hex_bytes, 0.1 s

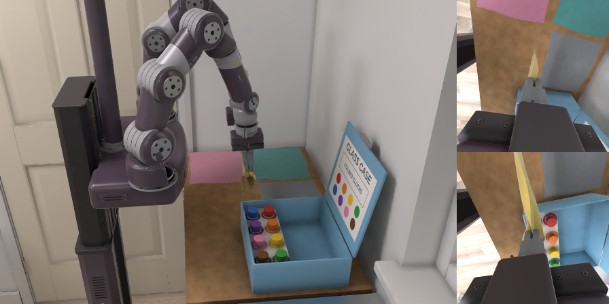R 54 770 1271, 5 100 1, 99 -5 9, 2. L 40 768 1442, 6 100 2, 99 -6 10, 2. Base. Camera 1009, 0 49 87, 100 1 0

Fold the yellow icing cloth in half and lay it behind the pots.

7638BB80A7CE805800FF97638BB80B7CC7F67FEFFF800800800
